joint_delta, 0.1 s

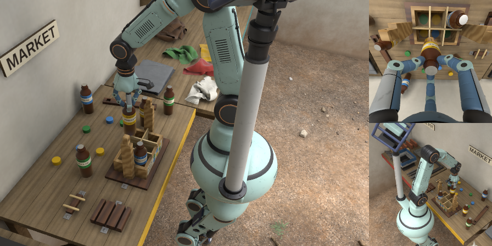R joints 0 9 124 -1 42 -61, 378 1 275, 0 -1 -100, 48 88 -1, 25, tips 0 -20 146, 20 12 147, -16 10 146. Torso joints 315. Base. Camera -21 805 1041, 15 -71 -69, -96 -28 8

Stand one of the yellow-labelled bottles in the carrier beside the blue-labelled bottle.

R481443584505474466485t500513494i483488491m515492491 B500500500
